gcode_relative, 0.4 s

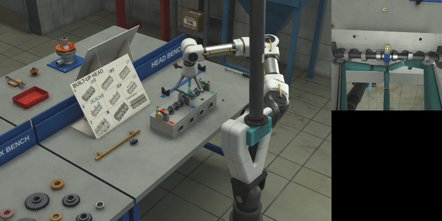R 585 -296 121, 1 0 -100, -39 -92 0, 5, tips 0 -7 165, 8 5 167, -9 5 167. Base. Camera -750 1268 1388, 58 -61 -54, -73 -69 -2

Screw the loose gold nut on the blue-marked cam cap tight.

G91 G1 X0.6 Y0.2 Z0.7 A0.1 B0.0 C49.1 S15.0
M100 (thumb) 0.0 -4.9 -0.5
M100 (index) 3.0 1.7 -0.1
M100 (middle) -3.6 1.6 0.0
